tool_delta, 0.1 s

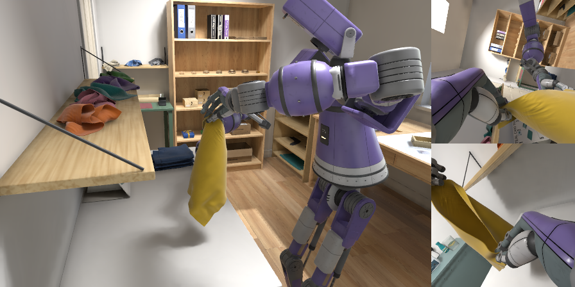R 11 405 976, 52 36 -78, -84 4 -54, 0, tips 15 42 124, 22 51 126, 4 47 125, -13 47 122. L -11 230 881, -65 65 39, -14 41 -90, 0, tips 16 -39 125, 21 -52 126, 5 -43 123, -13 -47 121. Base. Camera 1460, 1 33 94, 100 -2 0

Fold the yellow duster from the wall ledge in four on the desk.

R500498489499491501500t505534482i496477489m501490494r500501500 L505505501493502486500t504463481i497523489m500507496r500499500
